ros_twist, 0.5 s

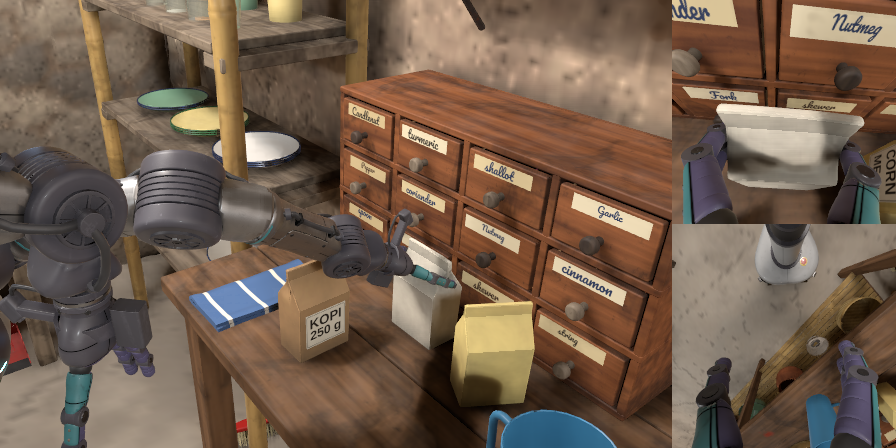R 272 -36 1011, 0 0 -100, 0 100 0, 83, tips 0 -50 96, 8 49 97, -8 49 97. L 501 403 887, 61 61 -50, 71 -71 0, 77, tips 0 46 96, 8 -41 96, -8 -42 96. Camera 498 -345 1349, -15 87 -47, 99 17 0

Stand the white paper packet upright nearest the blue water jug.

right_twist: {linear: {x: 0.000, y: 0.000, z: 0.000}, angular: {x: 0.00, y: 0.00, z: 0.00}}
right_gripper: {position: 0.083}
right_thumb: {thumb_x: 0.000, thumb_y: 0.000, thumb_z: 0.000}
right_index: {index_x: 0.000, index_y: 0.000, index_z: 0.000}
right_middle: {middle_x: 0.000, middle_y: 0.000, middle_z: 0.000}
left_twist: {linear: {x: -0.011, y: -0.011, z: 0.035}, angular: {x: 0.00, y: 0.00, z: 0.00}}
left_gripper: {position: 0.061}
left_thumb: {thumb_x: 0.000, thumb_y: 0.000, thumb_z: 0.000}
left_index: {index_x: 0.000, index_y: 0.002, index_z: 0.000}
left_middle: {middle_x: 0.000, middle_y: 0.000, middle_z: 0.000}
